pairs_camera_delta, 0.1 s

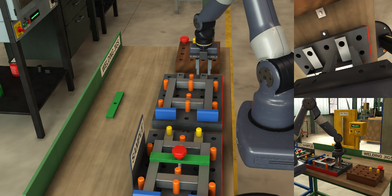R 238 -111 1562, 7 84 54, 98 4 -19, 35. Base. Camera 842, -6 -84 -54

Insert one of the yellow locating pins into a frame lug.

position x=-3 y=-44 z=+12 rotation rx=-0.1 ry=+0.0 rz=+0.0 | base forward=+0 left=+0 turn_left=+0.0
